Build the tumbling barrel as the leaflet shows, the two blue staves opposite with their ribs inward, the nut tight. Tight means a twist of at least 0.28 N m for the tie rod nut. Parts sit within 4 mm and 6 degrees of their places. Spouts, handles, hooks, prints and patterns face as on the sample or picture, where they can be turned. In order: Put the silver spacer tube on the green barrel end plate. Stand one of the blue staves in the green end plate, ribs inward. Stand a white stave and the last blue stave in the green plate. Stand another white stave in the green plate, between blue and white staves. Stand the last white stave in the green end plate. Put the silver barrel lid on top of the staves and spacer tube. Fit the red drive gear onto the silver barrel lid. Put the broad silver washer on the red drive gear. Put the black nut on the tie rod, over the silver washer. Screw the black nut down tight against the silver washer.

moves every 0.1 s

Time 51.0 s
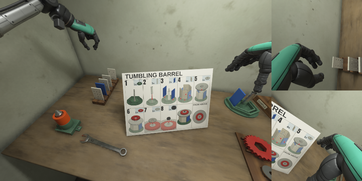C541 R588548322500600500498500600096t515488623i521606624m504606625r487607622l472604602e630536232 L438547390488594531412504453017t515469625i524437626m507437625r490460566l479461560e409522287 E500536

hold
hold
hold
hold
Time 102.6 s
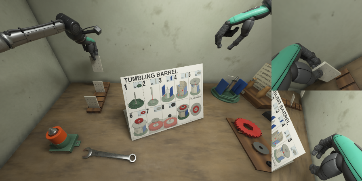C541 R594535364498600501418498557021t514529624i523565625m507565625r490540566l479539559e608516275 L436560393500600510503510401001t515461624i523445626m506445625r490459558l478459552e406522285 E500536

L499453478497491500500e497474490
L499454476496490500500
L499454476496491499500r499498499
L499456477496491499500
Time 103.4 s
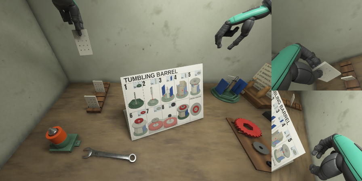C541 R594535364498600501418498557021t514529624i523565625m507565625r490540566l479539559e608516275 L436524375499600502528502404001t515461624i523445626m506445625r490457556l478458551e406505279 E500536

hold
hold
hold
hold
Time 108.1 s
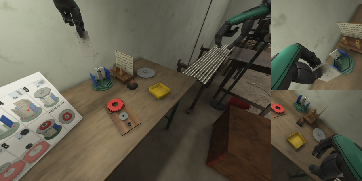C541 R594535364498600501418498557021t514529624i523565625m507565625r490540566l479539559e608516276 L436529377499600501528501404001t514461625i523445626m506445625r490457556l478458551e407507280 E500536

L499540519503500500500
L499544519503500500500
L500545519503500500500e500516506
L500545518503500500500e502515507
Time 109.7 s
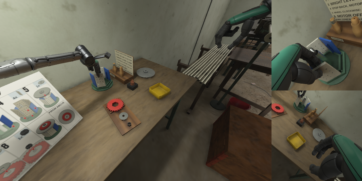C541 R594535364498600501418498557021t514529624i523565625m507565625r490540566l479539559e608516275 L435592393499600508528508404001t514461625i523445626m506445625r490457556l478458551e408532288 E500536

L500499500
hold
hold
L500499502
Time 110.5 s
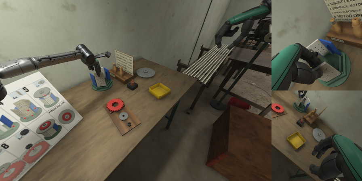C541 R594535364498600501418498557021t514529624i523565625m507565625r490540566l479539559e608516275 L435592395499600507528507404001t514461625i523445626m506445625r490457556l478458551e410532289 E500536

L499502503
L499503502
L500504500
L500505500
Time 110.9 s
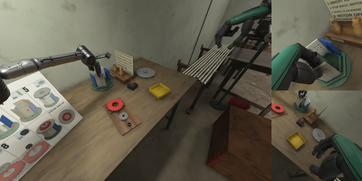C541 R594535364498600501418498557021t514529624i523565625m507565625r490540566l479539559e608516275 L435594396499600507528507404001t514461625i523445626m506445625r490457556l478458551e411534290 E500536

L500505500
L500504500
L500504500
L500505499
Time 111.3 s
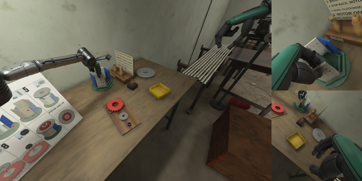C541 R594535364498600501418498557021t514529624i523565625m507565625r490540566l479539559e608516275 L435596396499600507528508404001t514461625i523445626m506445625r490457556l478458551e412535290 E500536

L500505499
L500505500
L500504500
L500502500t501486495i498509496
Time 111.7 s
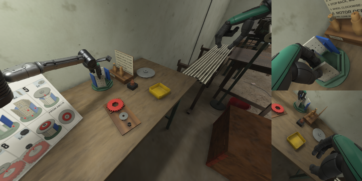C541 R594535364498600501418498557021t514529624i523565625m507565625r490540566l479539559e608516275 L435598396499600508528508404001t514461625i523445626m506445625r490457556l478458551e412536290 E500536

L500501499499500500500
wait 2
Lt501489497i499506498m500505498
Lt500496499i500502499m500502499
Lt500501500i500499500m500499500
Lt500501500i500499500m500499500
Lt500502500i500498500m500498500
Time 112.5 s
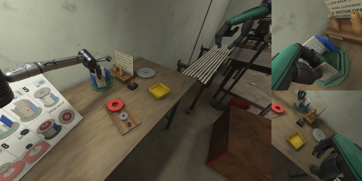C541 R594535364498600501418498557021t514529624i523565625m507565625r490540566l479539559e608516276 L435598396499600507528507404004t514463625i523444625m506444625r490457556l478458551e412536291 E500536

Lt500502500i500498500m500497500
Lt500506500i500495500m500494500r500501501l500501501
L500500500i500495500r500501502
Lt501504500r500502506l500501504
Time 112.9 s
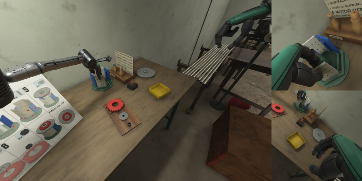C541 R594535364498600501418498557021t514529624i523565625m507565625r490540566l479539559e608516275 L435599396499600507528507404014t514468625i523439625m506439625r490458557l478459551e412536290 E500536

L500499500r500501504
Lt501500499r500501506l501501506
Lr500501505
L500497500l501501504
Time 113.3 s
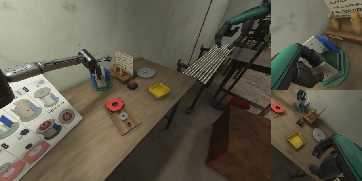C541 R594535364498600501418498557021t514529624i523565625m507565625r490540566l479539559e608516275 L435598396499600507528507404016t515469624i523438625m506438626r490459564l478461557e412536290 E500536

L500484500
L500469500r500500501
L499456499e497480497
L499448498e497475495
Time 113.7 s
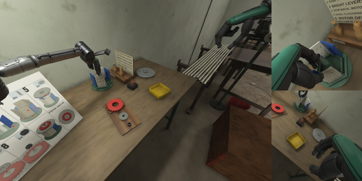C541 R594535364498600501418498557021t514529624i523565625m507565625r490540566l479539559e608516275 L435590396499600507528507404017t515469624i523438625m506438626r490460566l479461559e411531290 E500536

L497445495500503497500
L494447492499506494500
L490447489499508492500
L488448486498510490500
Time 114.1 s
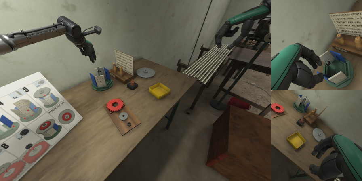C541 R594535364498600501418498557021t514529624i523565625m507565625r490540566l479539559e608516275 L433566393505600506523505403017t515469624i523438625m506437626r490460566l479461559e406523285 E500536

L487449485498511489500
L488452485499511489500e490489490
L491459488499510491500
L493469491499507493500
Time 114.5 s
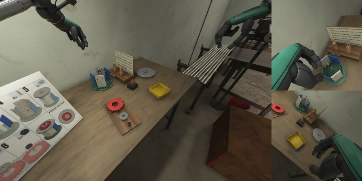C541 R594535364498600501418498557021t514529624i523565625m507565625r490540566l479539559e608516276 L429542386523597502506501400017t515469624i523438625m506437626r490460566l479461559e402519281 E500536

L497484495
L499495498500501499500
hold
hold
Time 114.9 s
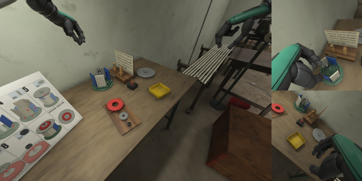C541 R594535364498600501418498557021t514529624i523565625m507565625r490540566l479539559e608516275 L428538385526597501503501400017t515469624i523438625m506437626r490460566l479461559e401518281 E500536

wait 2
B500501502
B499505510
L499500500 B497511522
B495518533
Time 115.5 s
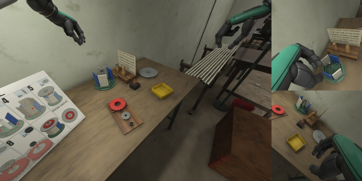C541 R594535364497600501418497557021t514529624i523565625m507565625r490540566l479539559e607516275 L428538385526597501503500400017t515469624i523438625m506437626r490460566l479461559e400518281 E500536

B494523543
L495500499500500499500 B493528553
B491532561
B490535567
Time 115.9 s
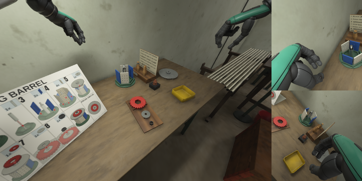C541 R594535364497600501418498557021t514529624i523565625m507565625r490540566l479539559e608516275 L428538385526597501503500400017t515469624i523438625m506437626r490460566l479461559e401518281 E500536

L499499498 B489537572
B489539576
B488540578
B488540578
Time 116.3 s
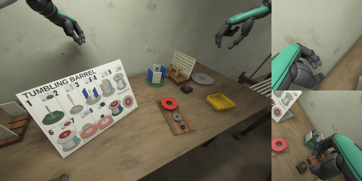C541 R594535364498600500418498557021t514529624i523565625m507565625r490540566l479539559e608516275 L428538385526596501503500400017t515469624i523438625m506437626r490460566l479461559e402518281 E500536

B488539576
B489537572
B490535567
B492531560
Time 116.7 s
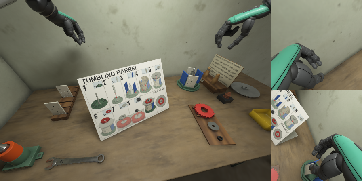C541 R594535364498600501418498557021t514529624i523565625m507565625r490540566l479539559e608516275 L428538385527596501503500400017t515469624i523438625m506437626r490460566l479461559e402518281 E500536

B493527552
B494522543
B496517532
B497511521
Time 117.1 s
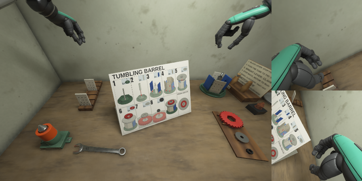C541 R594534364498600501418498557021t514529624i523565625m507565625r490540566l479539559e609516276 L428538385527596501503500400017t515469624i523438625m506437626r490460566l479461559e402518281 E500536

B499505510
hold
hold
hold
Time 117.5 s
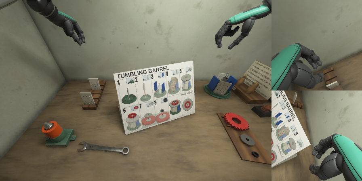C541 R594535364498600501418498557021t514529624i523565625m507565625r490540566l479539559e608516275 L428538385526596501503500400017t515469624i523438625m506437626r490460566l479461559e401518281 E500536

hold
hold
L499512499t500502500i500497500m500498500
L500526500
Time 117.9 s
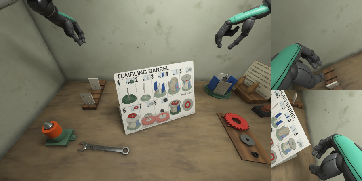C541 R594535364498600501418498557021t514529624i523565625m507565625r490540566l479539559e608516275 L428539385526596501503501400017t515469624i523438625m506437626r490460566l479461559e401519281 E500536

L499538501i500498500m500498500
L499543501
L498547500
L498548499e492517497
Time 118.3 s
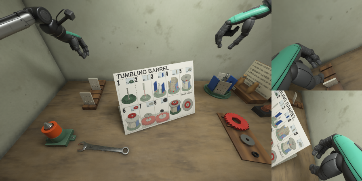C541 R594535364498600501418498557021t514529624i523565625m507565625r490540566l479539559e608516275 L427558385526597501503500400021t515471624i523435625m506435626r490460566l479461559e397527279 E500536

L498548499e494515498
L499547500e496515498
L499544500500500500500e498515500
L500539500e499513499
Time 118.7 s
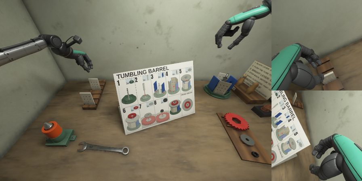C541 R594535364498600501418498557021t514529624i523565625m507565625r490540566l479539559e608516275 L427577385526597501503500400021t515471624i523435625m506435626r490460566l479461559e395534278 E500536

L500530500
L500520500
L500510500
hold
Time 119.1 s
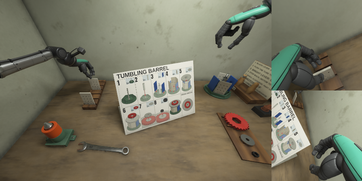C541 R594535364498600501418498557021t514529624i523565625m507565625r490540566l479539559e608516275 L427589385526597501503500400021t515471624i523435625m506435626r490460566l479461559e395537278 E500536

hold
L501509501499500500500
L502519503498500500500
L502522502
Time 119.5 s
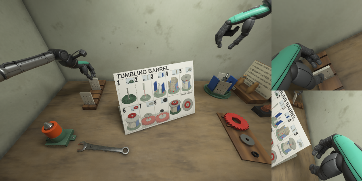C541 R594535364498600501418498557021t514529624i523565625m507565625r490540566l479539559e608516276 L427593386526597499503499400021t515471624i523435625m506435626r490460566l479461559e396539280 E500536

L501517501
L500510500
hold
hold
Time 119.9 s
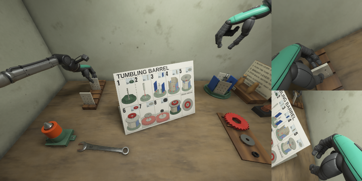C541 R594535364498600501418498557021t514529624i523565625m507565625r490540566l479539559e608516275 L427598386526597499503498400021t515471624i523435625m506435626r490460566l479461559e397541280 E500536

hold
Lt500498500i500503500m500503500
Lt500496500i500505500m500506500
Lt500496500i500505500
Lt500496501i500505500m500506500
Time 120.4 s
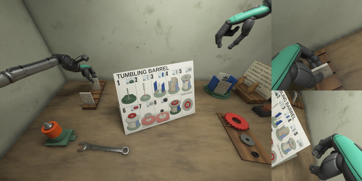C541 R594535364498600501418498557021t514529624i523565625m507565625r490540566l479539559e608516275 L427598386526597499503498400013t515468624i523439625m506440626r490460566l479461559e397541280 E500536

Lt500497501i500505500m500506500
Lt500496500i500505500m500506500
Lt500494500i500506500m500506500
Li500506500m500502500
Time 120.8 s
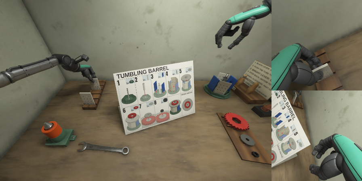C541 R594535364498600501418498557021t514529624i523565625m507565625r490540566l479539559e608516275 L427598386526597499503498400004t515465625i524445626m506446626r490460566l479461559e397541280 E500536

Lt500495498i500502499m500503498
Lt501489496i499503498m499505497r500500498l500499498
Lt502484494i498505497m499508496r500500497l501500497
Lm499507496l501499497
